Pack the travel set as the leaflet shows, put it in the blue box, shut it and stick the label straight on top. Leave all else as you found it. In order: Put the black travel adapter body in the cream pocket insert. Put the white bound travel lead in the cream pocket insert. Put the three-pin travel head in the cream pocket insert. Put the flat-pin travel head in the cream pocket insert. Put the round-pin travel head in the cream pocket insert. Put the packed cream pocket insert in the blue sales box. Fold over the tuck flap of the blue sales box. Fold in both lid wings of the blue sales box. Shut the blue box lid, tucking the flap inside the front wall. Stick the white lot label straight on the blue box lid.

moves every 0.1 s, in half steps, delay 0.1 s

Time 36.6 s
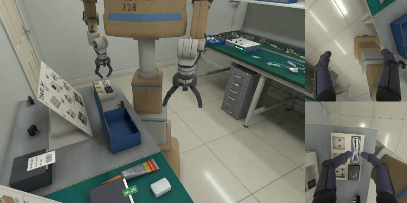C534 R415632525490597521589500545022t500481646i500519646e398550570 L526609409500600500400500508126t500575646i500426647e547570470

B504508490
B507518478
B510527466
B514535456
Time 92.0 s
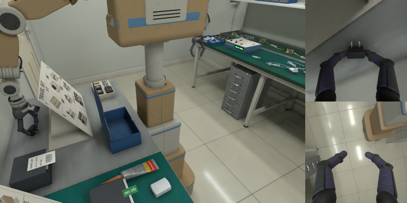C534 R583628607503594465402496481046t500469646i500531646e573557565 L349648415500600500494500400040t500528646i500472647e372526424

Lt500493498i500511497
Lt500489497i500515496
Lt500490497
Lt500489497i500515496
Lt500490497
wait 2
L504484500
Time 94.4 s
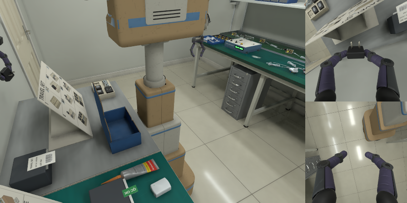C534 R583628607503594465402496481046t500469646i500531646e573557565 L354570414514597521508520402037t500526646i500473646e372466438

L557496564511496491500e498486536
L565520577511496491500
L570536587511494491500
L575542590511494491500
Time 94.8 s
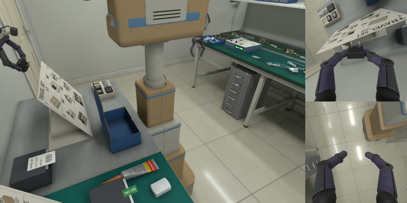C534 R583628607503594465402496481046t500469646i500531646e573557565 L367571429519594528514526404037t500526646i500473646e371464446

L576542588511496491500
L578542586511496491500e485520514
L582542585513496489500e481534506
L584542581517496486500
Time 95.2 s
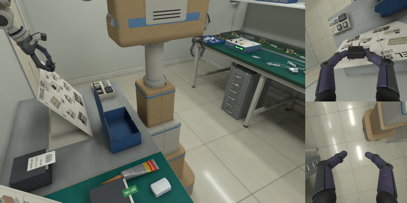C534 R583628607503594465402496481046t500469646i500531646e573557565 L383581449524590537519533407037t500526646i500473646e368469449

L585542575519498486500
L592546566519500486500
L593546556519502488500
L591548540513506492500
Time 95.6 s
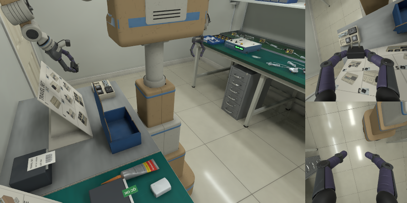C534 R583628607503594465402496481046t500469646i500531646e573557565 L402591465533581548524542413037t500526646i500473646e364483440

L589552526506510499500
L586556511497516508500
L582560499488520517500
L572564494479524527500
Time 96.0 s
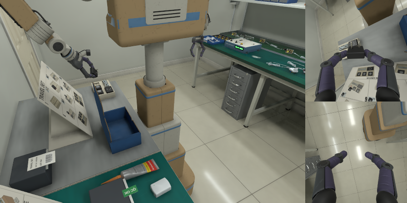C534 R583628607503594465402496481046t500469646i500531646e573557565 L421603470535581547515545412037t500526646i500473646e365504428

L566568495471528531500
L555570502468528534500
L543572509468528536500
L530566517471522531500
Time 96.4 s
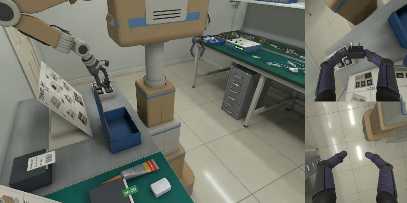C534 R583628607503594465402496481046t500469646i500531646e573557565 L434619470523594524488527405037t500526646i500473646e376532422

L522560520477518525500e534620585
L516558520480516520500e529606615
L508560519482514518500e545594610
L504560516484510516500e556578584
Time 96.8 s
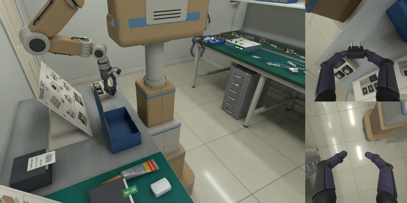C534 R583628607503594465402496481046t500469646i500531646e573557565 L439631476508599508471510405037t500526646i500473646e384555441

L501550508487506511500e544548551
L498536502491504507500e523524528
L498520498e510510513
Le503504506
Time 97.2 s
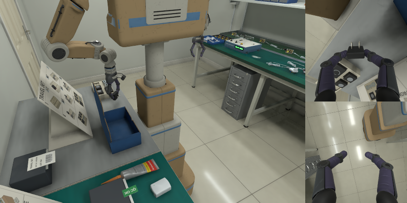C534 R584629607503594465402496481046t500469646i500531646e573557565 L439641478501600501466501406037t500526646i500473646e390561449

hold
hold
hold
hold
L497500494
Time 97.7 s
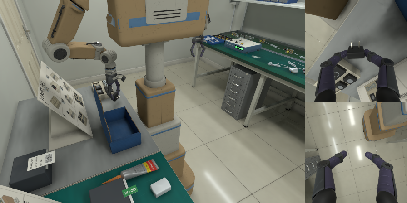C534 R584629607503594465402496481046t500469646i500531646e573557565 L439641478500600500466500406037t500526646i500473646e390562449

hold
L498500496
hold
hold
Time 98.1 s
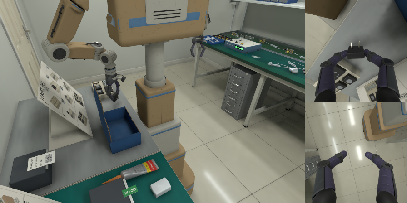C534 R584629607503594465402496481046t500469646i500531646e573557565 L439641478500600500466500406037t500526646i500473646e390561448

hold
L500500496
L500502496
L500506496
L500508496502500502500
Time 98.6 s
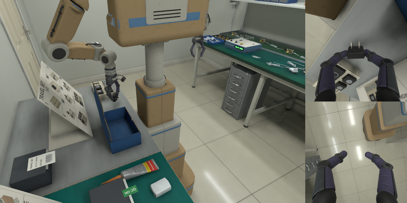C534 R584629607503594465402496481046t500469646i500531646e573557565 L439642478500600500466500406037t500526646i500473646e390561448

L500510496
L499510494
L500510496
L500508496
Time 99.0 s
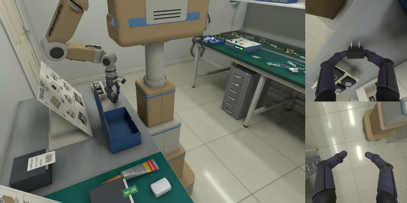C534 R584629607503594465402496481046t500469646i500531646e573557565 L439645477499600501466500406037t500526646i500473646e388560448

L500508496
L498510496
L498510496502500500500
L500510496
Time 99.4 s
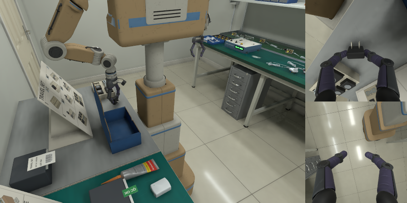C534 R584629607503594465402496481046t500469646i500531646e573557565 L439647477499600501466501406037t500526646i500473646e387559449

L500508498
L500504498
L500498498
hold
hold
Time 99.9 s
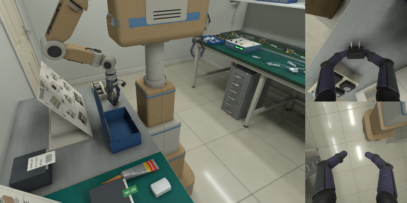C534 R584629607503594465402496481046t500469646i500531646e573557565 L438648477500600501466501406037t500526646i500473646e387559449

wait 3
Lt500492498i500514496
Lt500496499i500506499
Lt500501500i500499500
Lt500502500i500497500
Lt500504500i500496500
Lt500504500i500496500
Lt500504500i500498500
Li500498500
Lt500502500
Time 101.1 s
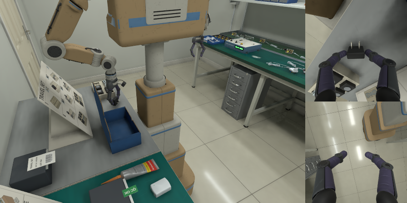C534 R584629607503594465402496481046t500469646i500531646e573557565 L439648477500600501466501406049t500533646i500468646e387559449

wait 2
L498500500498500496500
L498500500495500489500
L496500500491500477500
L494500501488500465500
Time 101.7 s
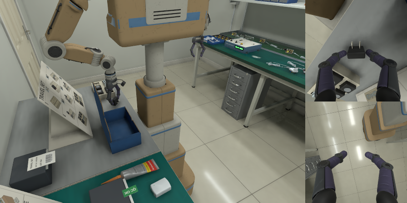C534 R584629607503594465402496481046t500469646i500531646e573557565 L439648477506600499466501406050t500533646i500467646e386558449

L490500501483500456500
L490500501480502450500
L490500503480502448500
L492502503480500446500
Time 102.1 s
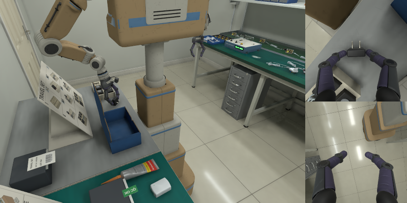C534 R584628607503594465402496481046t500469646i500531646e573557565 L438649477536592487466500406050t500533646i500467646e381555453

L494502501482500448500
L494500501485500453500
L496500500488500463500
L498500500491500475500
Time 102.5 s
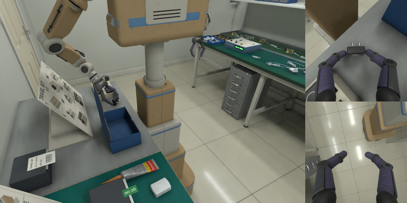C534 R584628607503594465402496481046t500469646i500531646e573557565 L437649478566571476466500406050t500533646i500467646e384557463

L500500500494500487500
L500498498
hold
hold
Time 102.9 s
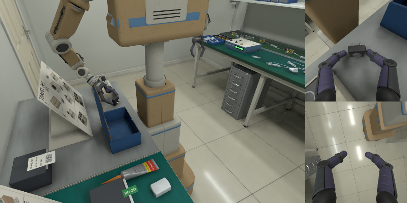C534 R584629607503594465402496481046t500469646i500531646e573557565 L437649478572564474466500406050t500533646i500467646e386558467

Lt500498500i500502500
Lt500496500i500504500
Lt500496500
Lt500496500i500504500
Lt500496500i500504500
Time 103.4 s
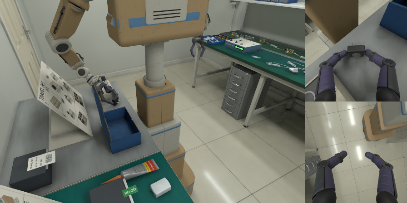C534 R584629607503594465402496481046t500469646i500531646e573557565 L437649478572564474466500406042t500529646i500471646e386558467

Lt500496500i500504500
Lt500499500i500501500
Lt500497499i500506499
Lt500493498i500512497
Lt500490497i500515496
hold
Lt500490497i500515496
Lt500490498
hold
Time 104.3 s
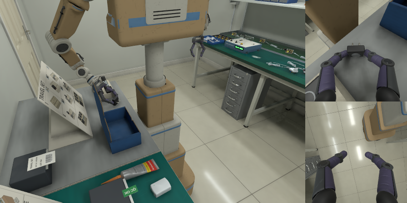C534 R584629607503594465402496481046t500469646i500531646e573557565 L437649478572564474466500406037t500527645i500473646e386558467

hold
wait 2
L500498500
hold
hold
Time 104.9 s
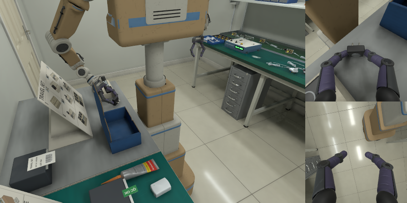C534 R584629607503594465402496481046t500469646i500531646e573557565 L437649478572564474466500406037t500527646i500473646e386558467

L500488498
L500476498504502500500
L498470498508508501500
L494468499514514502500
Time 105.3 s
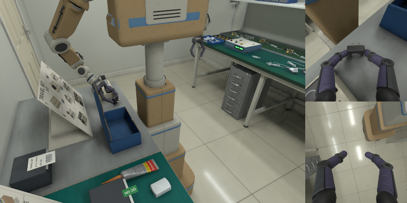C534 R584629607503594465402496481046t500469646i500531646e573557565 L437646478571565474465502406037t500527646i500473646e383556464

L490464499522520502500
L488462501526526501500
L486466502532534502500
L482468504539538504500
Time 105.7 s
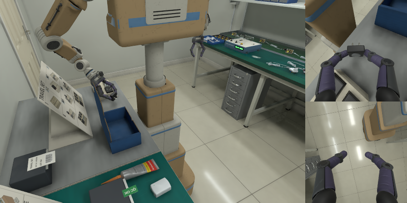C534 R584628607503594465402496481046t500469646i500531646e573557565 L434639479566571474449516415037t500527646i500473646e378551460

L479470510541540503500
L475468515541542503500
L474466521541540503500
L471464525541540503500
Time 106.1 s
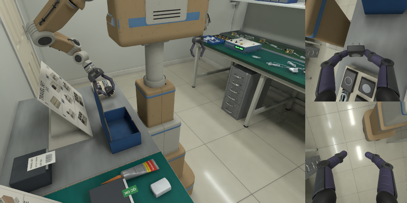C534 R584628607503594465402496481046t500469646i500531646e573557565 L429633482556580478427536442037t500527646i500473646e372544457

L465464532541542503500
L464464538541542503500
L463466546541542503500
L459470551540542502500
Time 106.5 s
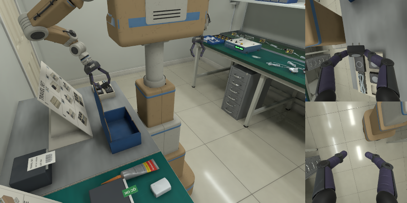C534 R583628607503594465402496481046t500469646i500531646e573557565 L422626490549587488413546480037t500527646i500473646e368538456

L454476557540540502500
L453480562540540502500
L454488559540542502500
L458498557542542501500
